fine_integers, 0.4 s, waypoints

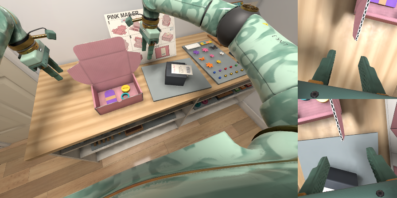R 612 -183 180, 0 13 -99, 100 5 0, 63. L 600 220 180, 0 -14 -99, -100 -4 1, 40. Base. Camera 139 -24 523, 51 -18 -84, -34 -94 0
61223,-18278,18015,-21025,-22021,-1411,6326,60001,21978,18048,21882,-21078,1430,3991,0,0,0

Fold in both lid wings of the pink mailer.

61061,-13147,18079,-21095,-21930,-1403,4013,59944,16359,18020,21809,-21201,1519,3991,7,1,-1
